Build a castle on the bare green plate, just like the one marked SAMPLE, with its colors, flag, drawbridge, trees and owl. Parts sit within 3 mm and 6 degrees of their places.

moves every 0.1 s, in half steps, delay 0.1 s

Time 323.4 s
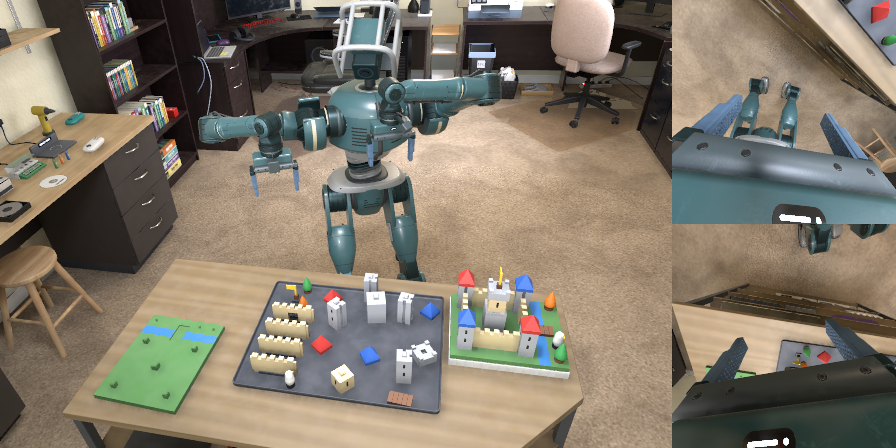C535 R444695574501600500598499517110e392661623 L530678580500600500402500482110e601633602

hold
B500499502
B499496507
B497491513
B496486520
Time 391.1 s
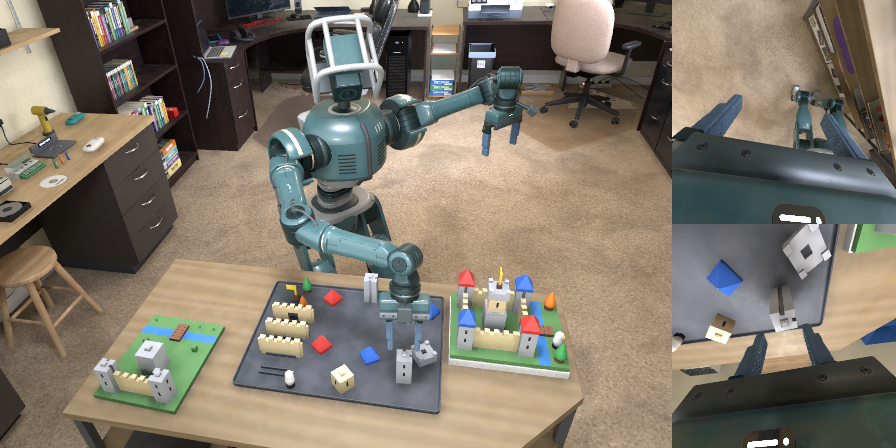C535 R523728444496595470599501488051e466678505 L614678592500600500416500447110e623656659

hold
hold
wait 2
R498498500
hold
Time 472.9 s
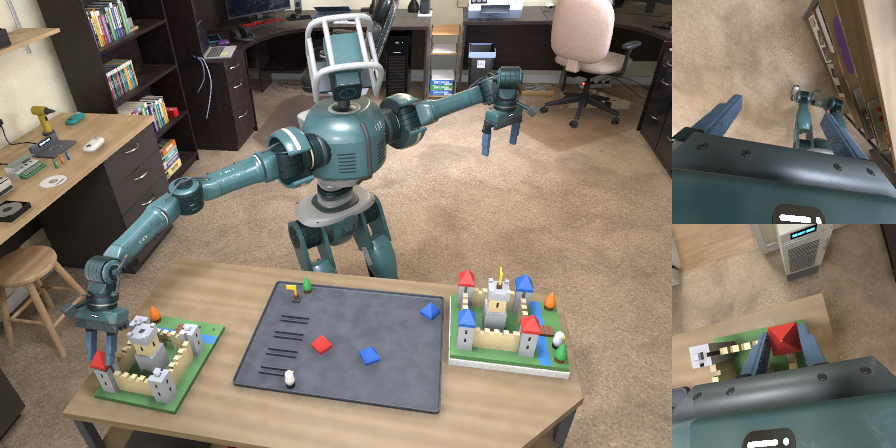C535 R346727445485587453404499527039e388672538 L614678592500600500415500447110e623656659

R500512500
R500510500
R500508500
hold
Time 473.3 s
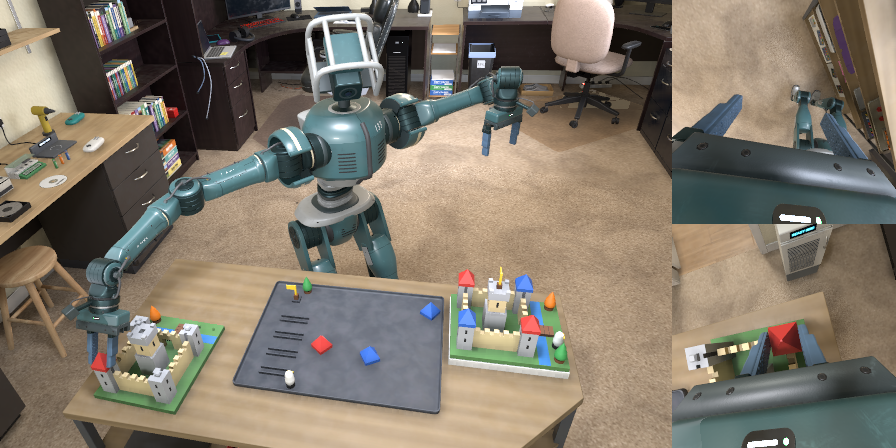C535 R346728446485587453404499528039e388672537 L614678593500600500415500447110e623656659

hold
R498502498
hold
hold
R500502500
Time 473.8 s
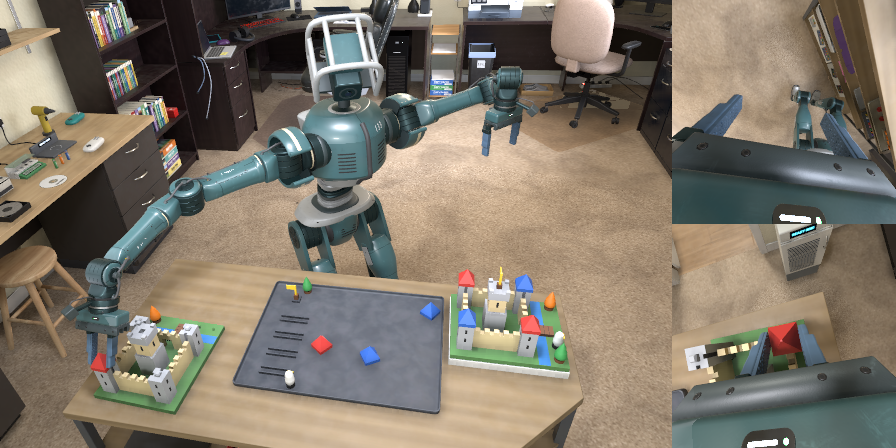C535 R346728445485587453404499527039e389672537 L614678592500600500415500447110e623656660

R500500500
hold
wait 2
R500500500500500500510
hold
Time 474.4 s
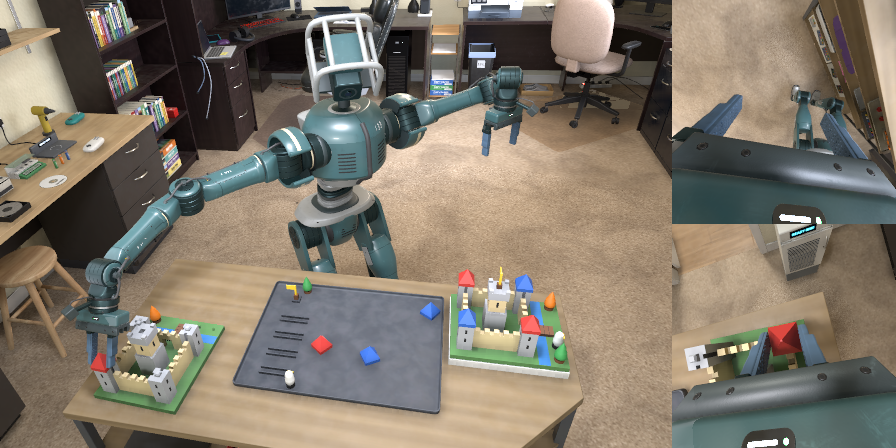C535 R346728445485587453404498527039e389672537 L614678592500600500416500447110e623656659

hold
hold
hold
R500484500
R500458500
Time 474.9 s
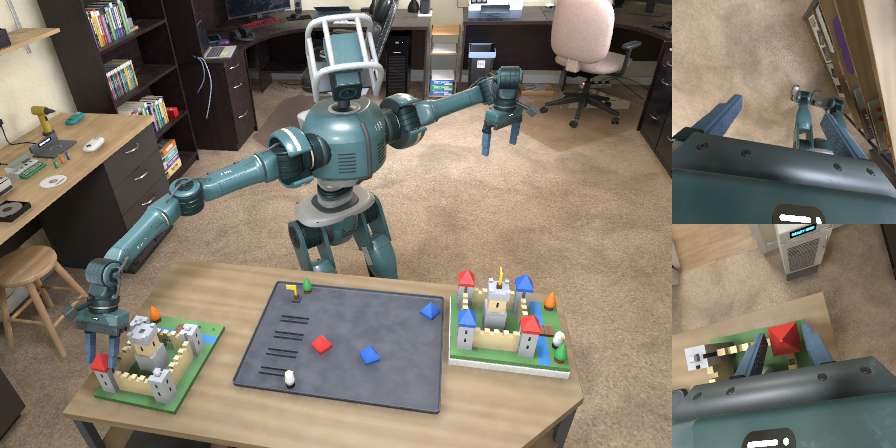C535 R346728445485587453404498527049e389672537 L614678592500600500415500447110e623656659

R508440501500498498500
R520436504502496498500
R550448505504494499500
R586466508508492500505
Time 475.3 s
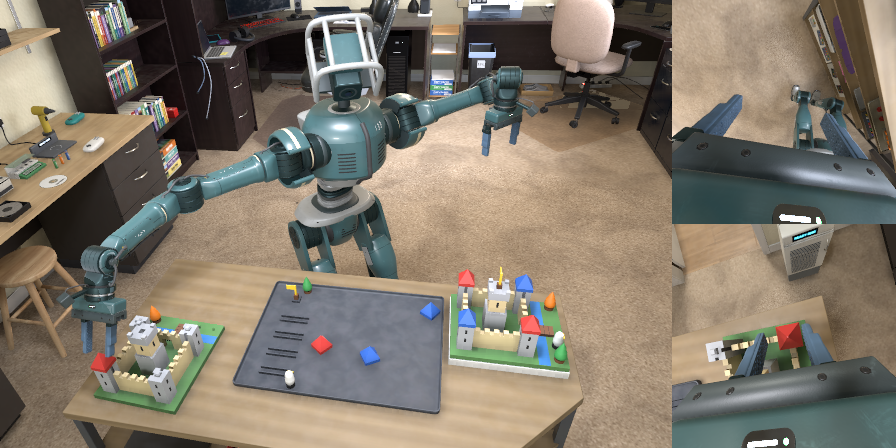C535 R348718446487587453403499526049e387671539 L614678592500600500416500447110e623656659

R616478510511488498500
R630482512513486498500
R636490514513486496500
R638504514515486497500
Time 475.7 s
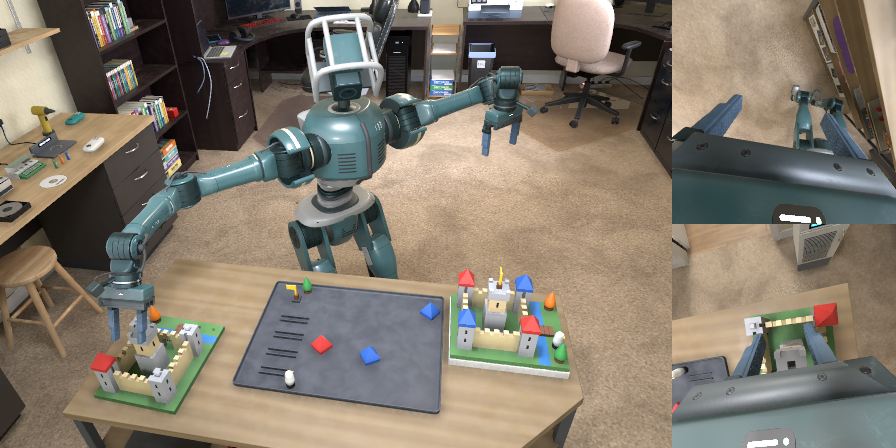C535 R370711447491590458402498519054e384671544 L614678592500600500416500447110e623656659

R638518514515486497500
R638528512513484498500
R636532514513484498500
R636534514515486499500
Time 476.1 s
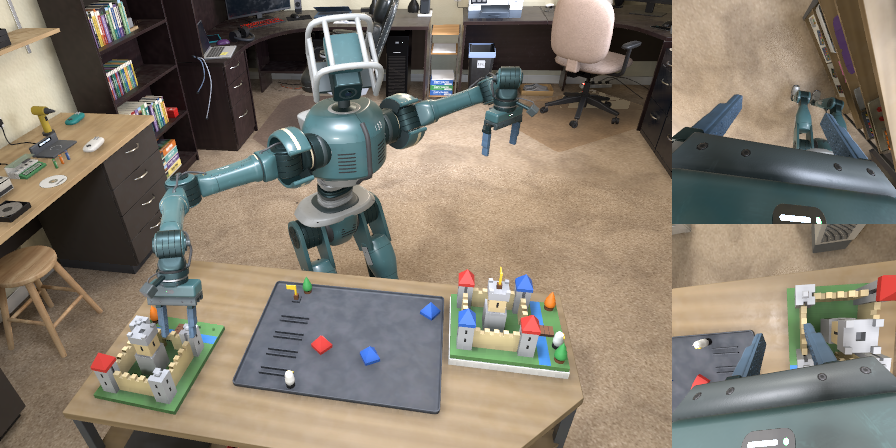C535 R398714450495594466400498509054e386670541 L614678592500600500415500447110e623656659

R634532513515486499500
R634532513515486499500
R632530513512486500500e545498447 Le500502500
R632530513512486500500
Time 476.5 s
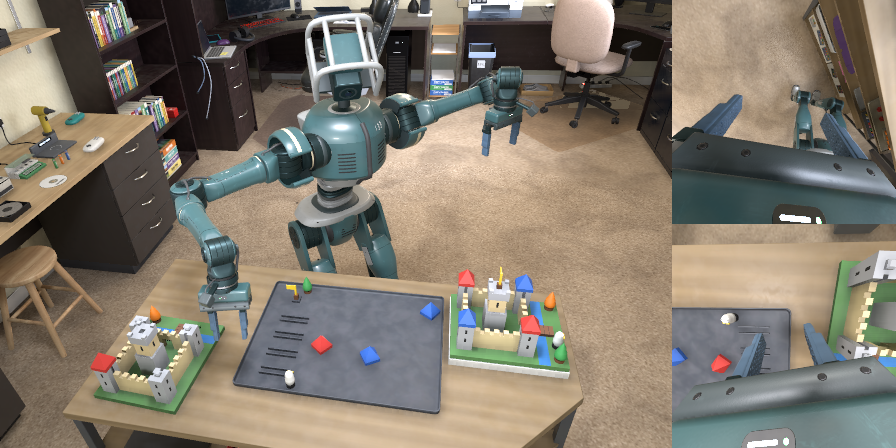C535 R426721453499597475400499498054e392671532 L614678592500600500415500447110e623656659

R632528513512486500500
R632532515514486501500
R632530513512486500500
R632530513512486500500e584502443
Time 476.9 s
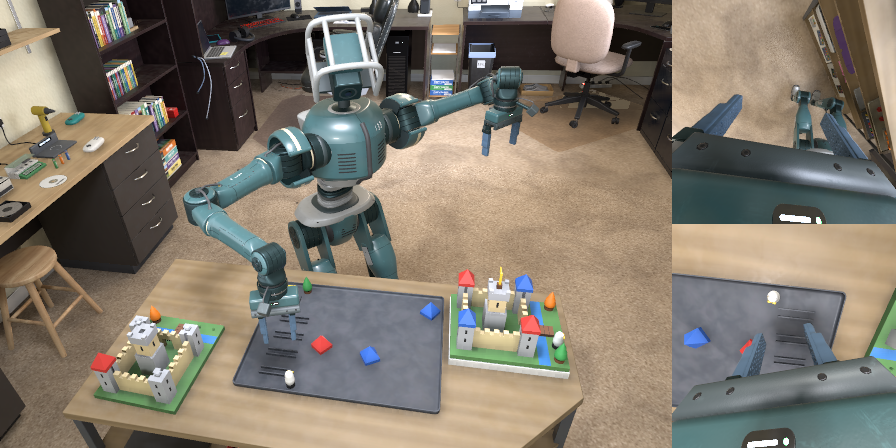C535 R454727456501599484401499488054e405671520 L614678592500600500416500447110e623656659

R632530513512486502500
R630528512512486502500
R626528514512486502500
R620526513510486502500
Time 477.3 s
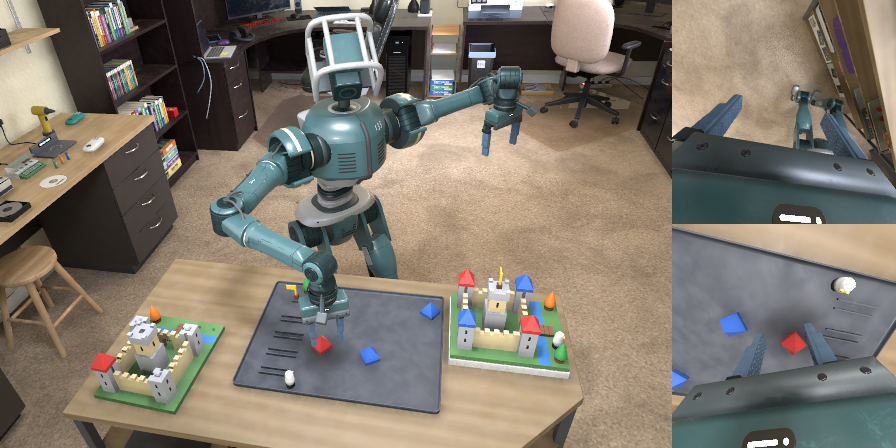C535 R482734458500600493402499478054e424672509 L614678592500600500415500447110e623656659

R598524510508490501500
R570520507506492501500
R538512503
R514504501
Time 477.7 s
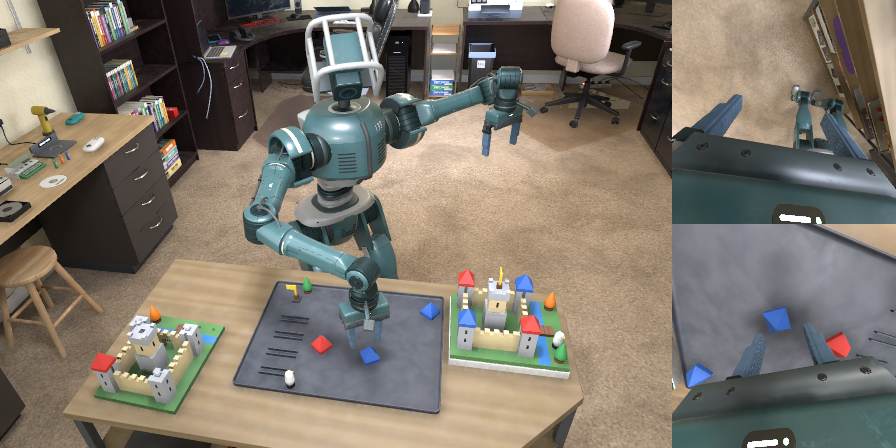C535 R503739460499600500404499470054e444675504 L614678592500600500416500447110e623656659

hold
hold
hold
hold
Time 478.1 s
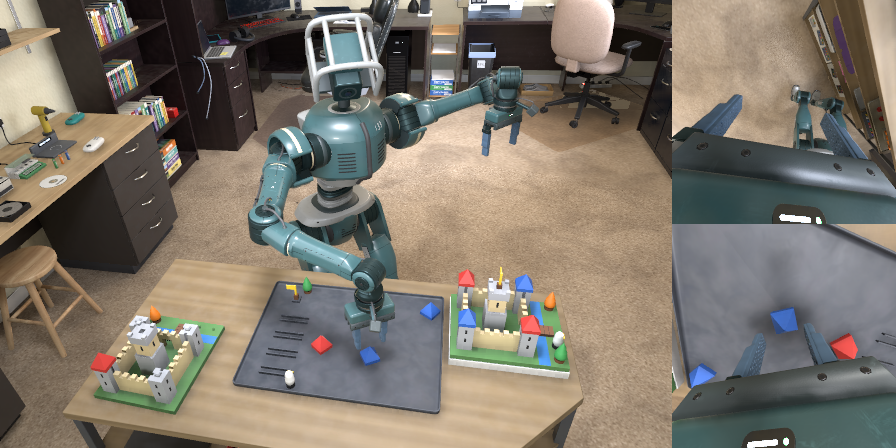C535 R505740460499600500405499470054e445675504 L614678592500600500415500447110e623656659

hold
R498500500
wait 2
R500504500
R500522502
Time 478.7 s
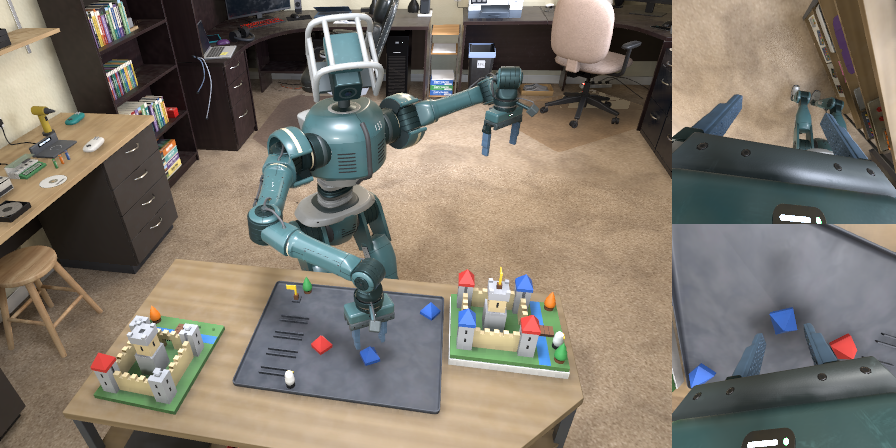C535 R504740460499600500405499470054e445675504 L614678592500600500415500447110e623656659

R498544502
R500556502
R500552500500500500494
R500538500
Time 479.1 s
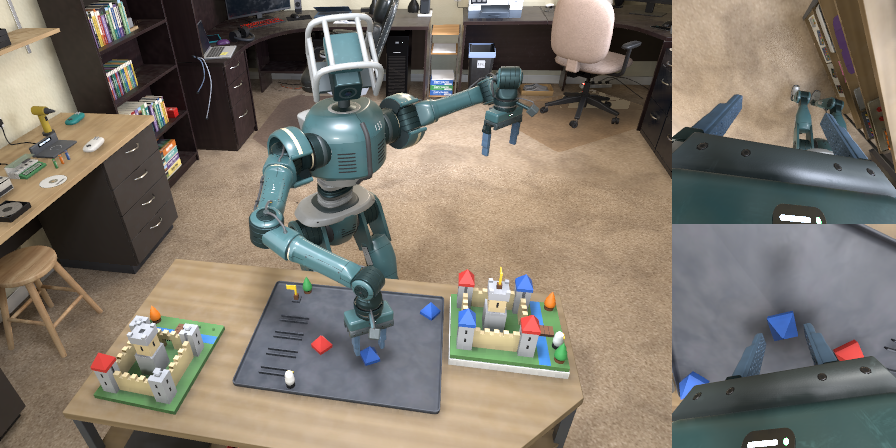C535 R504747461499600500405499470054e446679504 L614678592500600500415500447110e623656659

R500522500500500500477
R500510500
hold
hold
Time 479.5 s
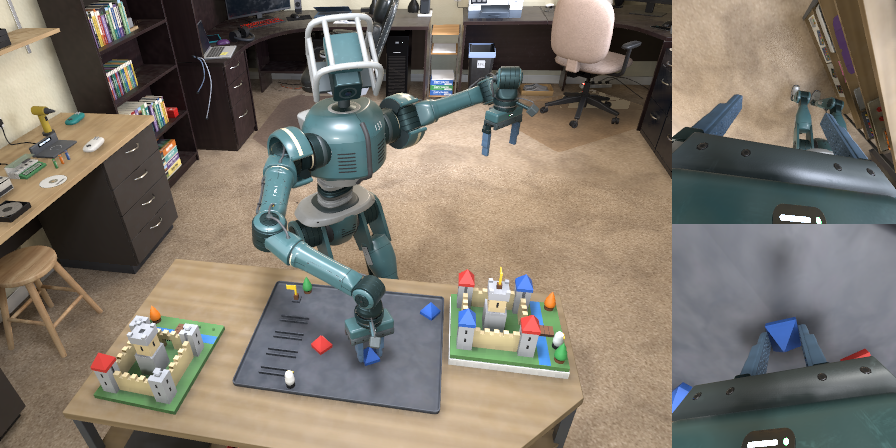C535 R504752461499600500405499470040e447681505 L614678592500600500415500447110e623656659

R500498500
R496476499
R484450501500502500500
R452438507500506500500
R418440513500508500500e414462512
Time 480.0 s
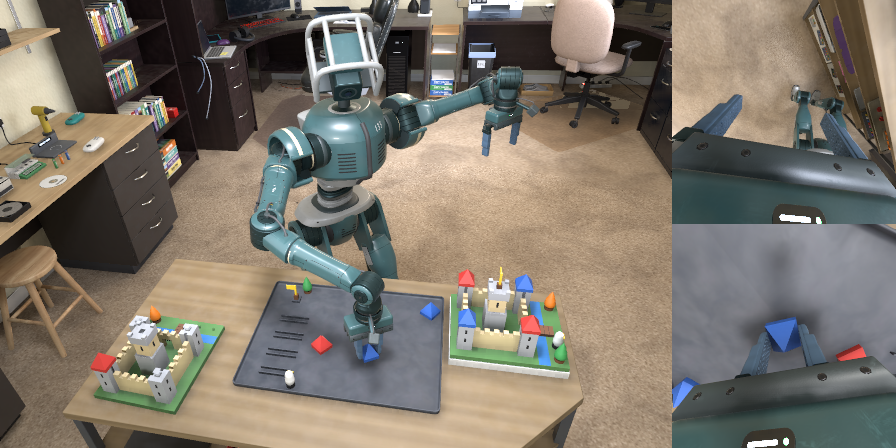C535 R503748461499600500405499470040e444679504 L614678592500600500416500447110e623656659

R391446514500512500500
R379452516502514500500
R372464519502514500500
R368474520502514500500
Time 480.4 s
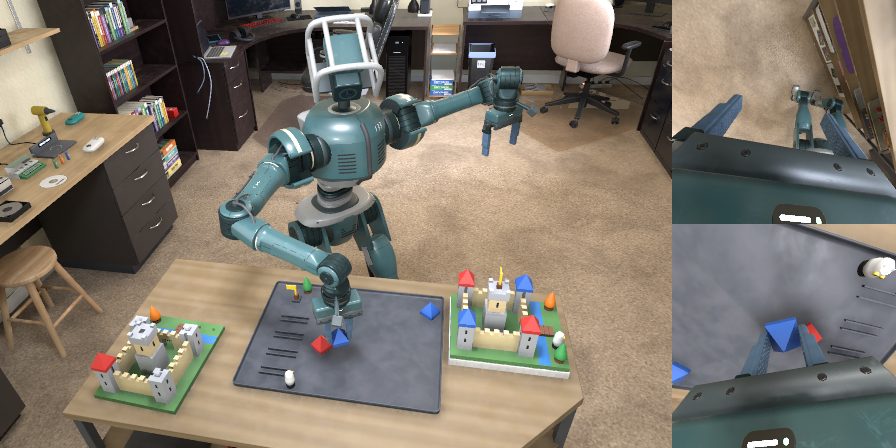C535 R482736464499600499402499478040e424672509 L614678592500600500416500447110e623656659

R366478519502516500500
R366480519502516500500
R366480519502516500500
R368480518500514500500
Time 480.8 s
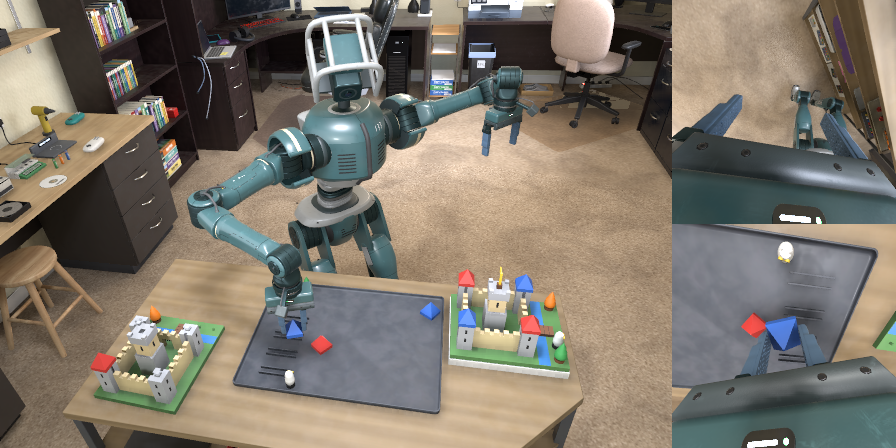C535 R454731468499600500401499489040e403671521 L614678592500600500416500447110e623656659

R368480518500514500500
R368480518500514500500
R368478518502516500500
R368480518502516500500
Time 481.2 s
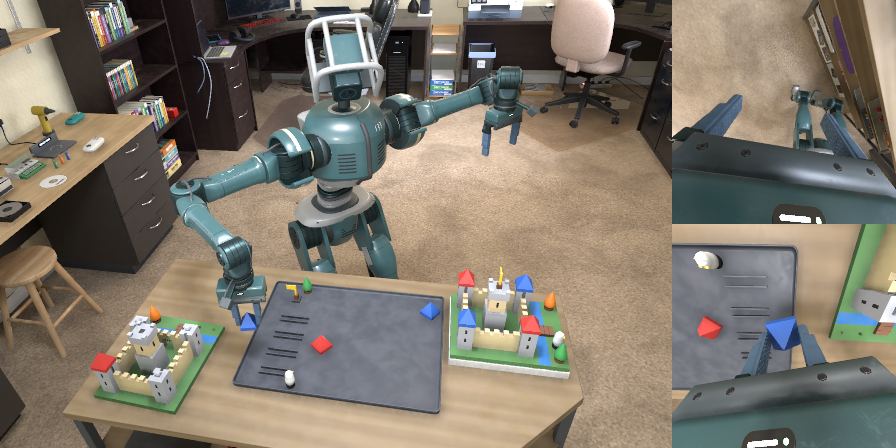C535 R426726472499600500400499499040e389671536 L614678592500600500416500447110e623656659

R368482518500516500500
R366486519500514502500
R366492519500514502500e480506543 Le500498500
R368498518500516500500
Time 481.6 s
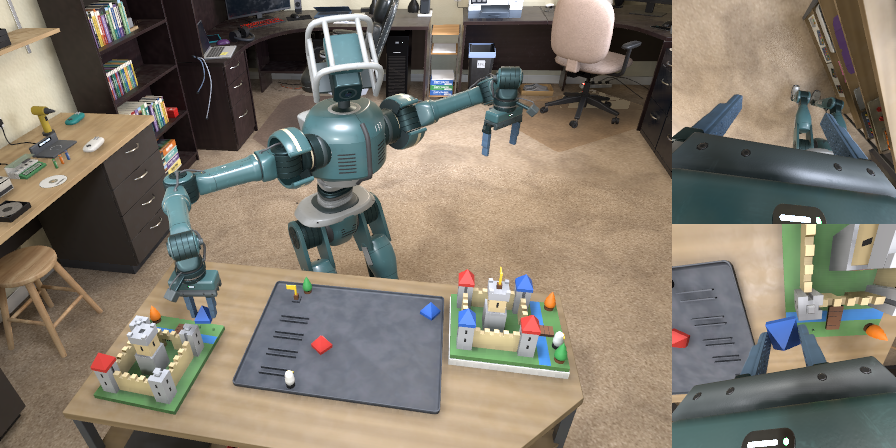C535 R398722476499600500401499511040e382671548 L614678592500600500416500447110e623656659

R368502518500516500500
R368502518500514502500
R383502516500512502500
R404506512500512502500
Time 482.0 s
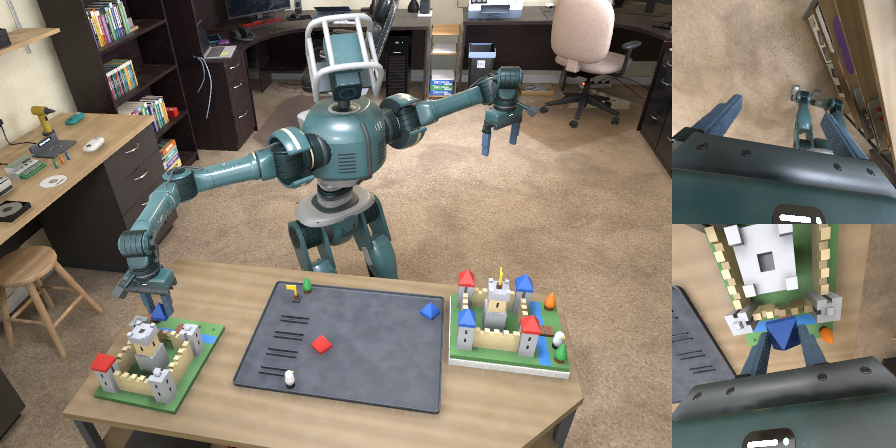C535 R370722480500600501402499522040e380671553 L614678592500600500415500447110e623656659

R440520505
R473530501
R492522499
hold
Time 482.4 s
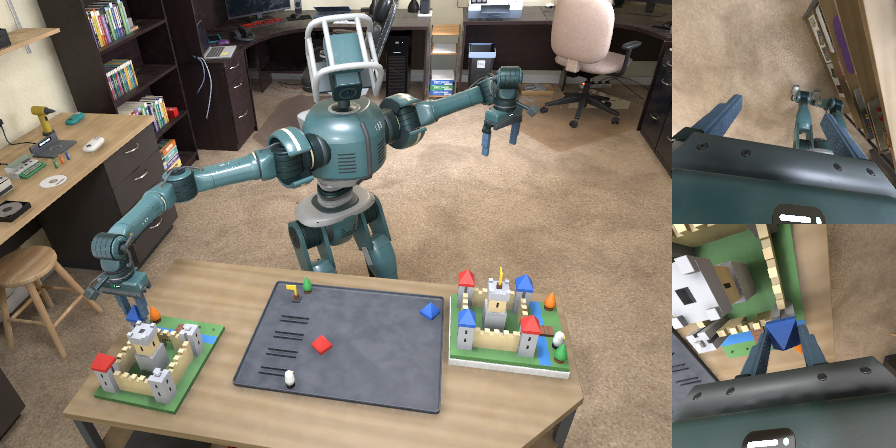C535 R356725482499600501404499527040e380671552 L614678592500600500416500447110e623656659

hold
R502500498
R502500498500502500500
hold
hold
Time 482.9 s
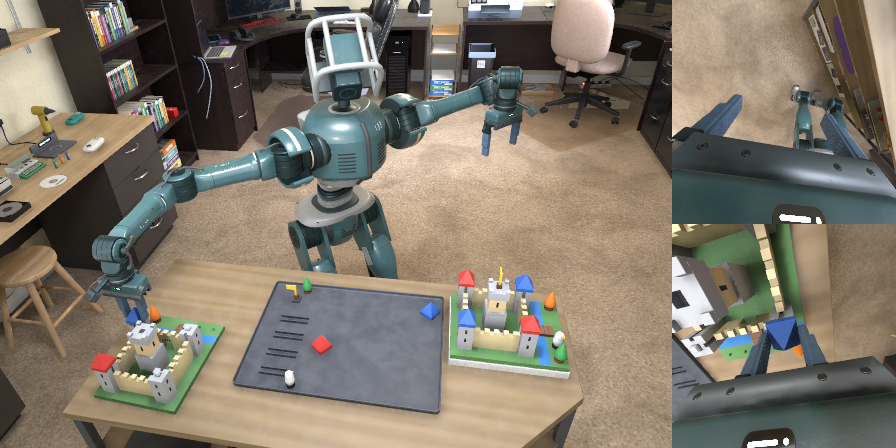C535 R356726482499600501404498527040e380671552 L614678592500600500416500447110e623656659

hold
R502504502
R502508502
R500512500500500502500
R500512500
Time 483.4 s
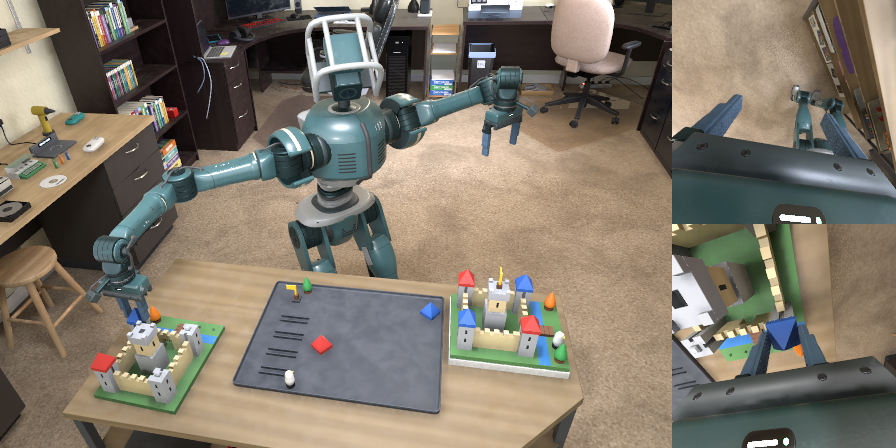C535 R356727482498600501404498527040e380671552 L614678592500600500415500447110e623656659

R500512500e500508502
R500516498
R498502498
hold
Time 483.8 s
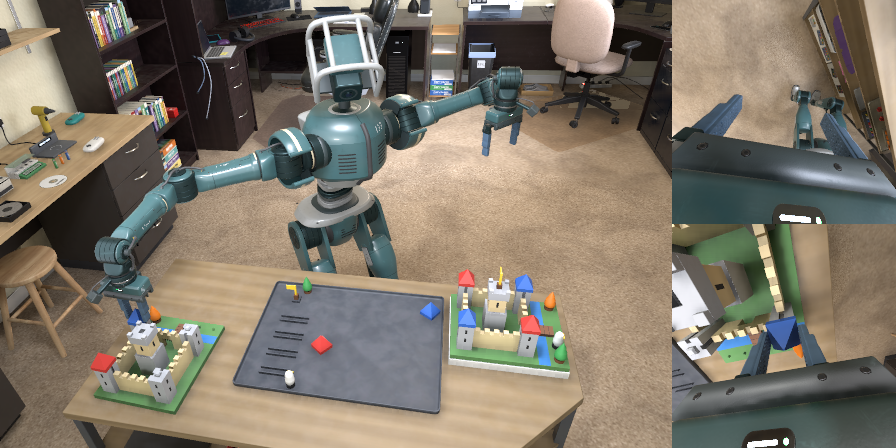C535 R356728482498600500404498528040e380672552 L614678593500600500416500446110e623656659

hold
hold
hold
hold
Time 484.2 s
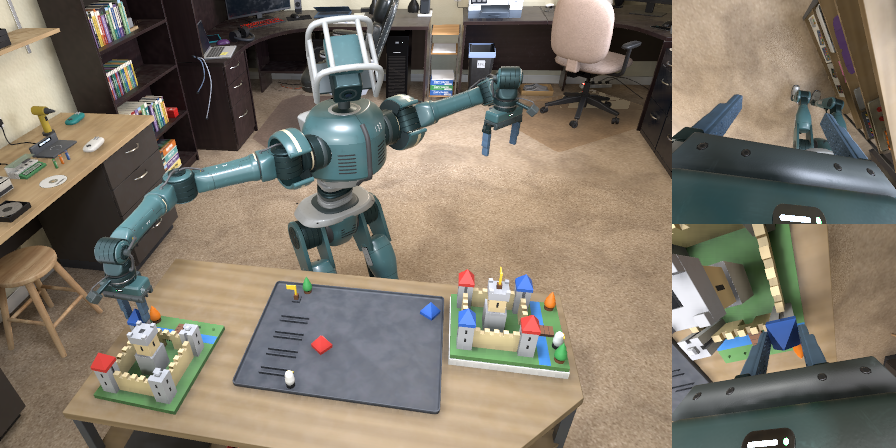C535 R356728482498600501404498527040e380672553 L614678592500600500416500447110e623656659

R500496498
R500492498
R500488500
R500488502
R500492500
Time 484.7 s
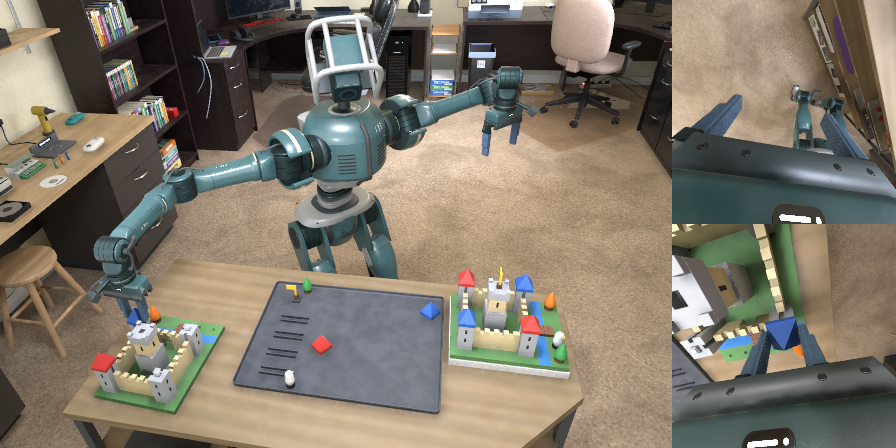C535 R356726482498600501404498527040e380672553 L614678592500600500416500447110e623656659

hold
hold
hold
hold
R500504502498498500500
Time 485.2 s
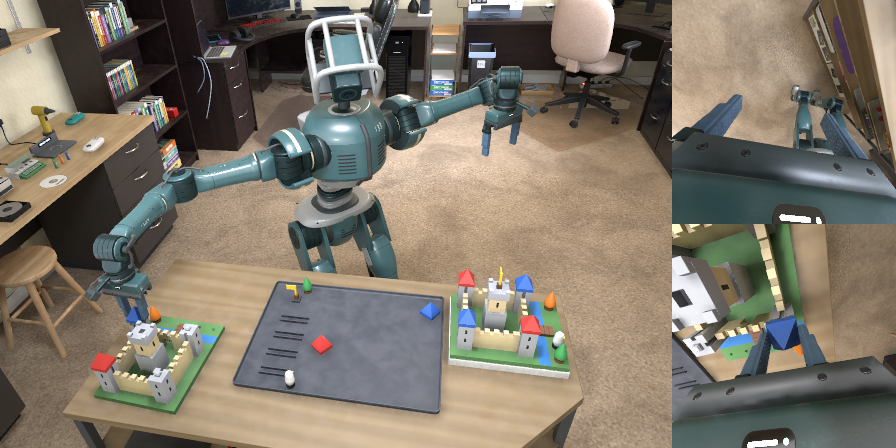C535 R356725482498600500404498527040e380672553 L614678592500600500416500447110e623656659

R498508502
R498510500
R500510500
R502512500
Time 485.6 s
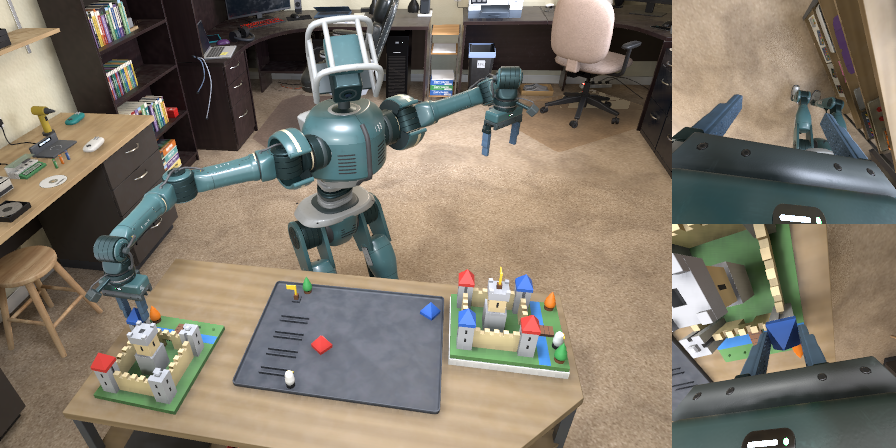C535 R356727482498600500404498527040e380672553 L614678592500600500416500447110e623656659

R500512500
R500512500
hold
R498502498
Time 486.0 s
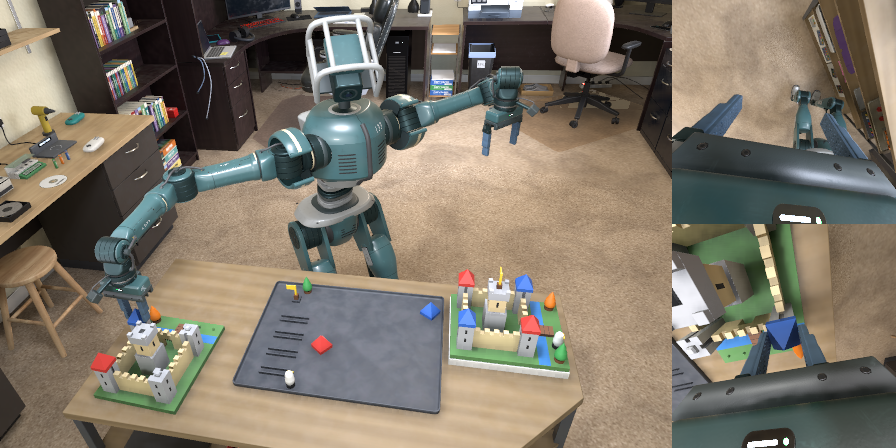C535 R356728482498600500404498527040e380672553 L614678593500600500415500447110e623656659

hold
hold
hold
hold
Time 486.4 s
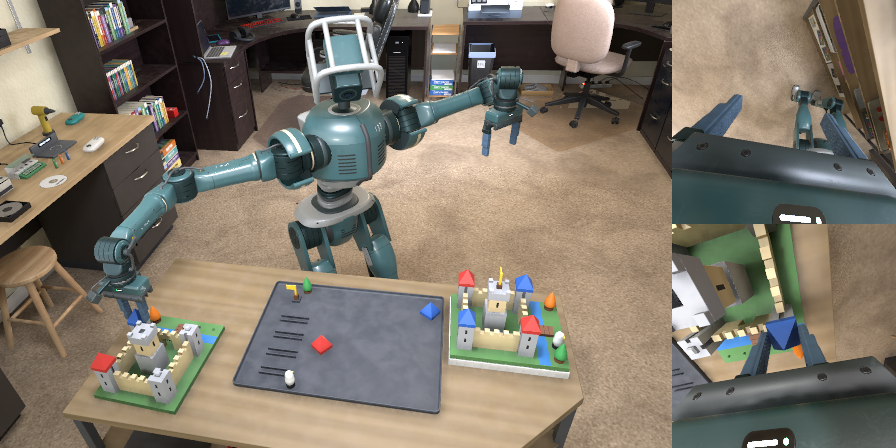C535 R356728482498600500404498527040e380672553 L614678592500600500416500446110e623656659

hold
R500496500
R500492500
R500488500
R500486500
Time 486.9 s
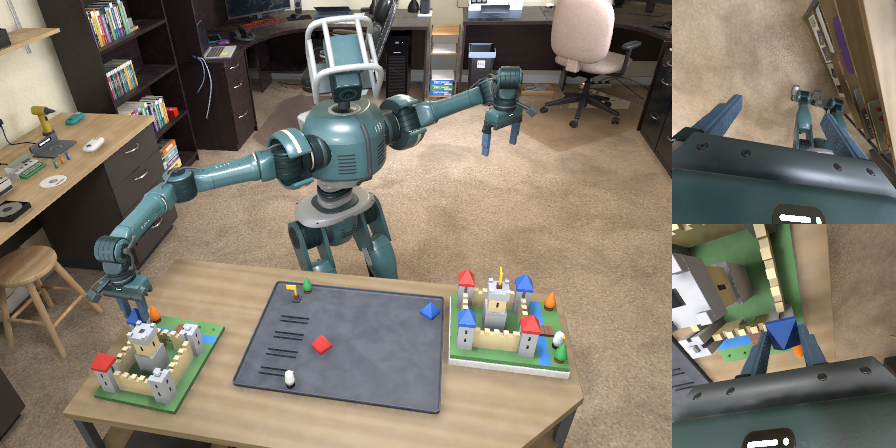C535 R356727482498600500404498527040e380672553 L614678592500600500416500447110e623656659

hold
hold
R500500500
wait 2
R500502500
R500504500500502500500
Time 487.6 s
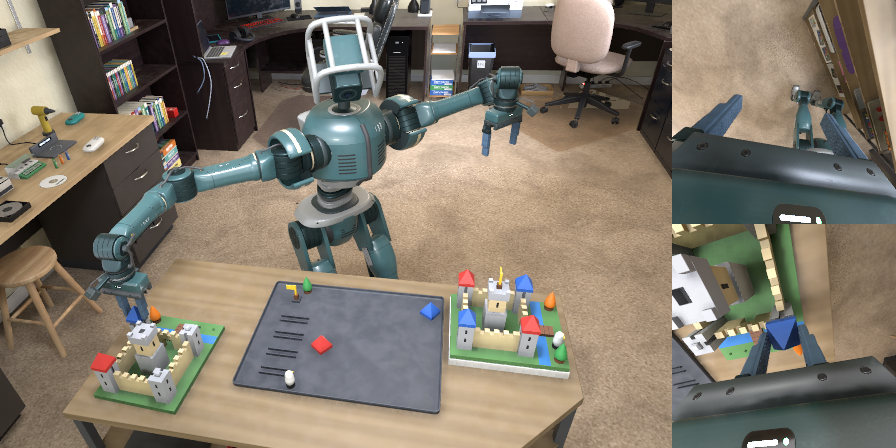C535 R356725482498600500404498527040e380671553 L614678592500600500415500447110e623656659

R500508500
R500512500
R500512500
R500512500
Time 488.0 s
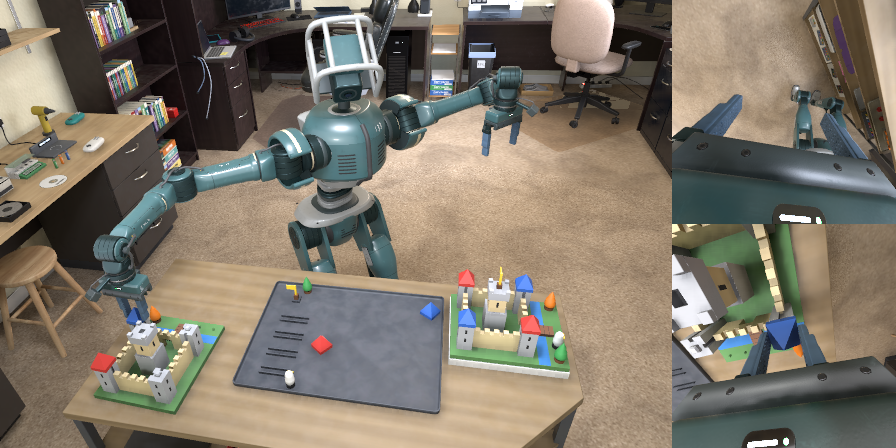C535 R356727482498600500404498528040e380671553 L614678592500600500415500447110e623656659

R500512500
R500512500
hold
R498502498
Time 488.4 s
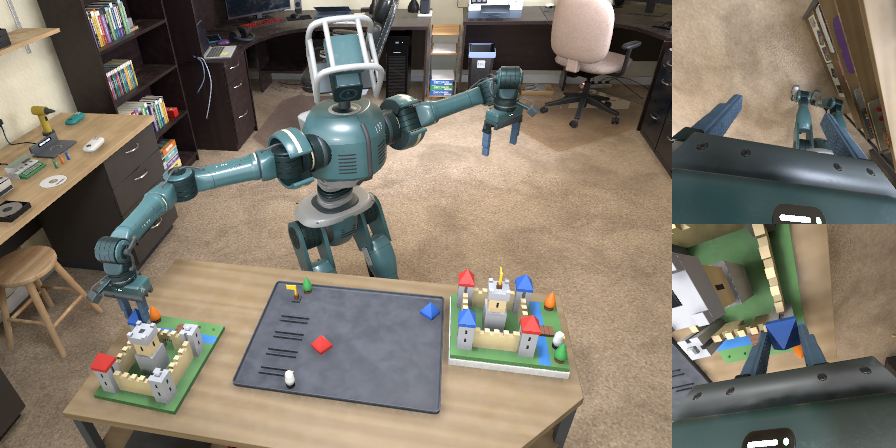C535 R356728482498600500404498527040e380671553 L614678593500600500416500447110e623656659

hold
hold
hold
R500502500
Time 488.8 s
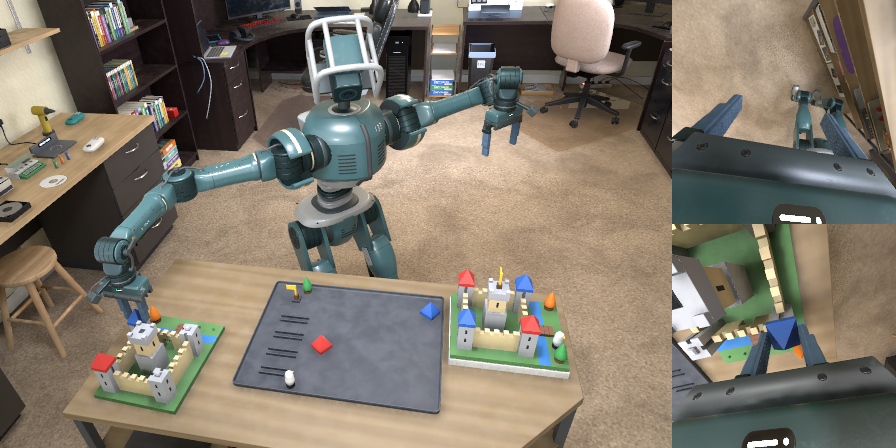C535 R356728482498600500404498527040e380671553 L614678592500600500416500447110e623656659

hold
R500502500500500500510
R498504500
R498490500
R500458500
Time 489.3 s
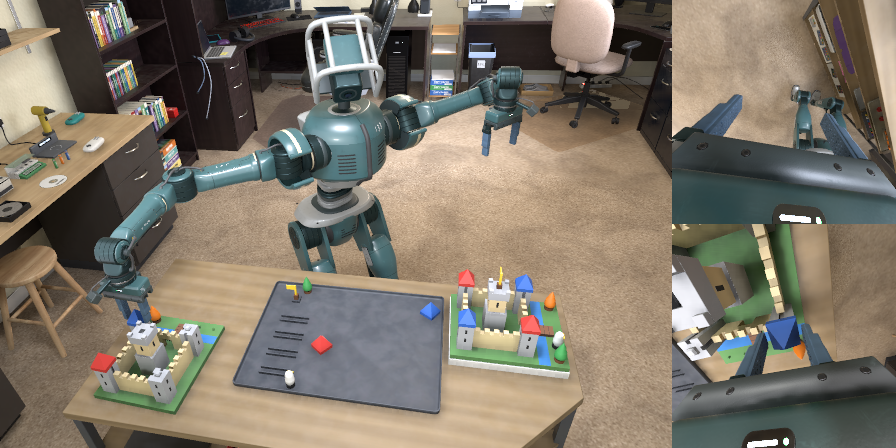C535 R356728482498600500404498527050e380671553 L614678592500600500416500447110e623656659

R508440501498498502500
R524446501498496502500
R551464498498492500500
R589484494498486500500
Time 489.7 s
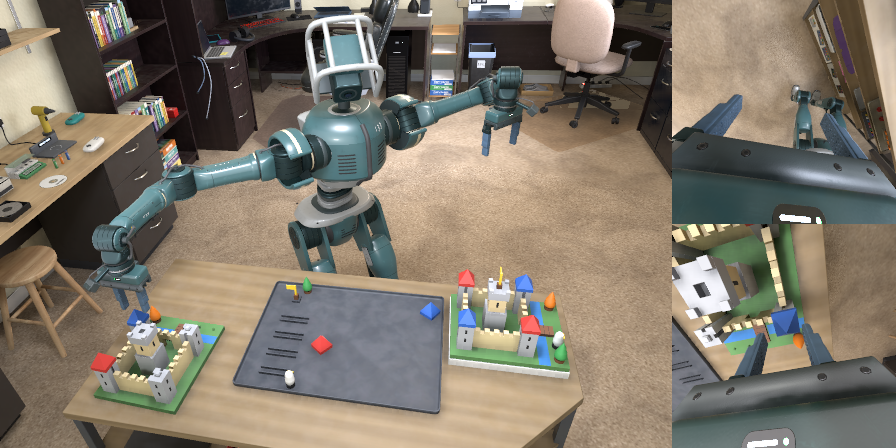C535 R358718482497600499403498526050e380670554 L614678592500600500416500447110e623656659

R619500494496482501505
R631510494494480501500e496506511
R635516497494480501500e498508500
R635518497496480499500e505506487
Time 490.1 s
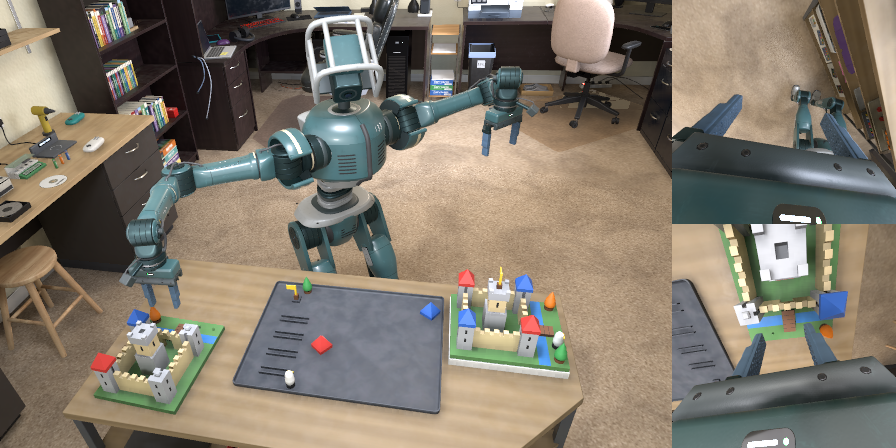C535 R380717481497600495401497514055e378670557 L614678592500600500416500447110e623656659

R637518497494478499500e509498475
R636520499494478499500e510502467
R636518501494480499500
R636518503494480499500
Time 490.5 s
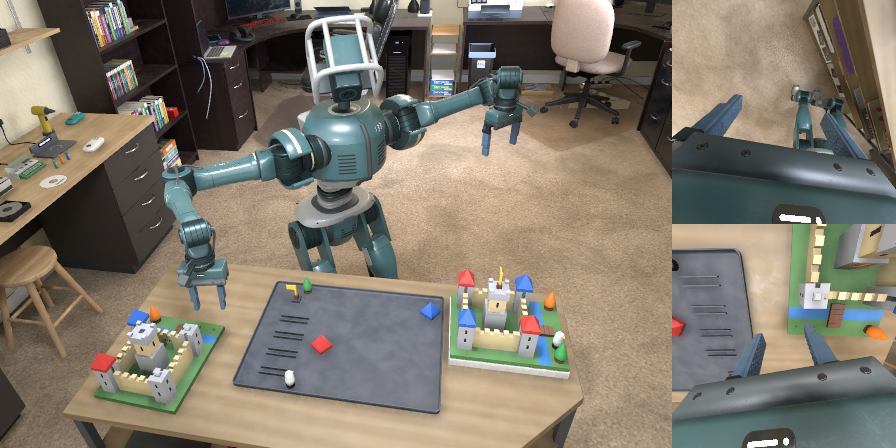C535 R409721480497599490400497499055e380671553 L614678592500600500416500447110e623656659

R635518505494478499500
R637518508494478499500
R635518509494480497500
R635518509494480497500
